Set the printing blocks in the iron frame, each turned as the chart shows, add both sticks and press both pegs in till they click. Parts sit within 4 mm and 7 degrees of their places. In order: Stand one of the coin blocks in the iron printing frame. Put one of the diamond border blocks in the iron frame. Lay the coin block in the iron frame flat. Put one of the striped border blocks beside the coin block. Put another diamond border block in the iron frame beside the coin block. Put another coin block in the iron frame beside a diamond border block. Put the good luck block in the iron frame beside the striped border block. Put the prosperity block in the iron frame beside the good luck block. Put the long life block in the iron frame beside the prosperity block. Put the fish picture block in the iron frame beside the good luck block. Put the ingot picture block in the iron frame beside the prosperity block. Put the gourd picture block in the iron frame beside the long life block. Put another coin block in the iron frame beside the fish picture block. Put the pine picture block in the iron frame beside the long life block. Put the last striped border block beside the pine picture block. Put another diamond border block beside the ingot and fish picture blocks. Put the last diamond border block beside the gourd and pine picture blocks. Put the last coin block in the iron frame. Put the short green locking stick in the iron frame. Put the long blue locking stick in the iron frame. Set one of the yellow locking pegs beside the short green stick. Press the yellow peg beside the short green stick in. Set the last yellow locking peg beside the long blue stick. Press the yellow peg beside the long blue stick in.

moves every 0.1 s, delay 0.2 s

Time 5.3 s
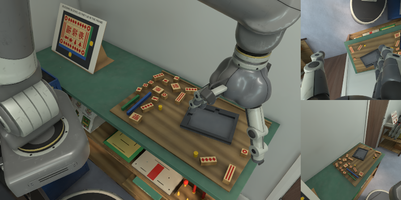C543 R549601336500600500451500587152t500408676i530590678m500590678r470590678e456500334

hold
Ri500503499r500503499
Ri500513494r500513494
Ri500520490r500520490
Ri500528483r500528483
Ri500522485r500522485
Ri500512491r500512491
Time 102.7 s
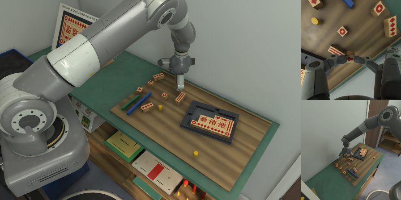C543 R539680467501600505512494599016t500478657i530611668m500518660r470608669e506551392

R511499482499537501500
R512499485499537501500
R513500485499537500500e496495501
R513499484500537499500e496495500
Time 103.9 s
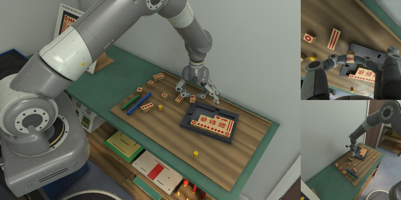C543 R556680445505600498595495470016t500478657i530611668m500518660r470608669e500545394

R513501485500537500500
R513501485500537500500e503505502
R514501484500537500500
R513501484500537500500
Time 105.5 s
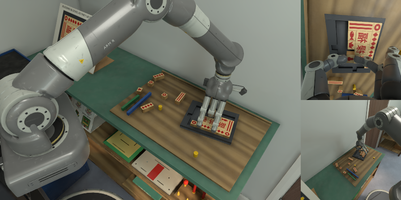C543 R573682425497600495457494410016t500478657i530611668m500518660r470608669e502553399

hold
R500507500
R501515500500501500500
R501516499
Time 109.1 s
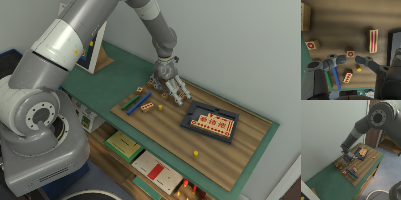C543 R522686463504600496572495431023t500476657i530625657m500521660r470625657e482543412

R500506500
R500512500
R500513500
R500509500t500504500m500496500
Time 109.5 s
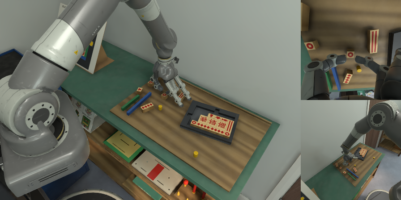C543 R522689463503600496572495431023t500476657i530625657m500521660r470625657e483545412

R500505499t500505500m500495500
hold
Rt500504500m500496500
Rt500500499i500498502m500498499r500499501
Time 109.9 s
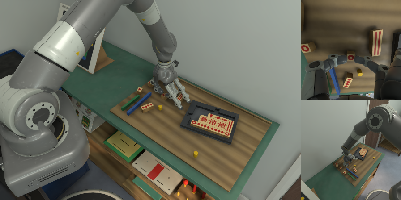C543 R522691463503600496572495431017t500479658i530625657m500519660r470625657e483546413

Rt500500499i500494505m500497498r500496504
Ri500493506r500494505
Rt500502499i500493506m500496498r500493505
R500496500i500492506m500496499r500494504
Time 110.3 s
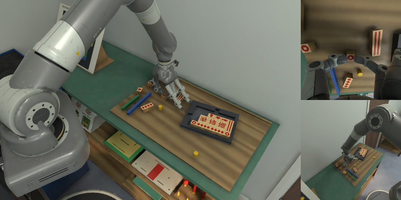C543 R522691463503600496572495431016t500478658i530620661m500518660r470621660e483546413

R500491500i500494504r500493505
R500484500i500497502r500493505
R501480499i500496502
R509480495500499500500t500503499i500495503r500495503
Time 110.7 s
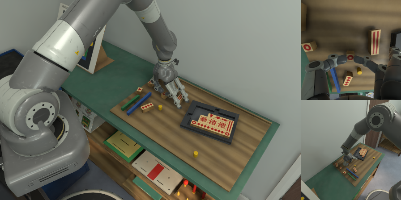C543 R522687462503600496572495431016t500478658i530613666m500517660r470613666e482544412

R518484489500498500500
R533490481500496500500
R545496474500494500500
R552498470500494500500e530507477
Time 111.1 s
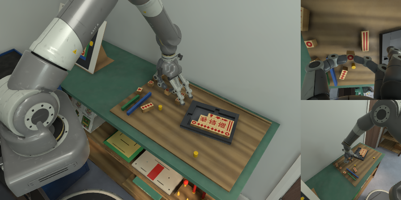C543 R530680458504600496575495434016t500478658i530608669m500518660r470608669e485540407

R553498469500494500500
R554499469500494500500
R554500469500494500500
R553501469500493500500
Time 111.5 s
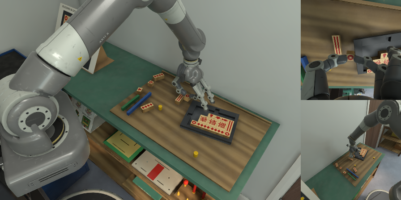C543 R554680445504600497581495441016t500478658i530608669m500518660r470608669e498544397

R553500469500493500500
R552501470500494499500
R549502471500495499500
R541502476500495499500
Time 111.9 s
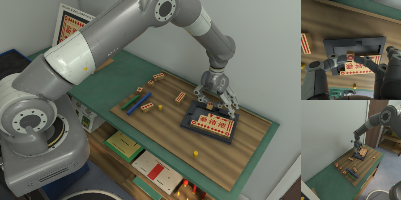C543 R578680431504600497586495450016t500478658i530608669m500518660r470608669e509553388

R533502481500496499500
R522502487
R513501492500499500500
R505502497
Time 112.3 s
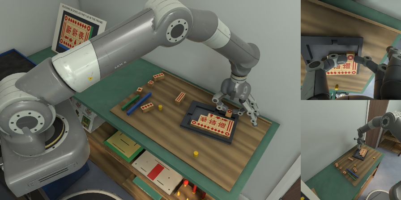C543 R593681422504600497589495455016t500478658i530608669m500518660r470608669e516561383

R501503500500499499500
R500502501
hold
hold
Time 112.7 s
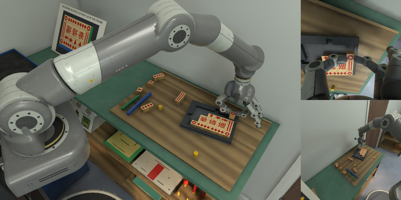C543 R594682422505600497590495456016t500478658i530608669m500518660r470608669e516563383

R500508500
R500516500
R500517500
R501512499
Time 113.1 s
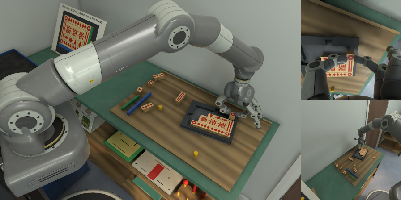C543 R594686422505600497590495456016t500478658i530608669m500518660r470608669e517565383

R501506498
R501502497t500502499m500497498
Rt500501500m500499500
R500499499t500499500m500501500
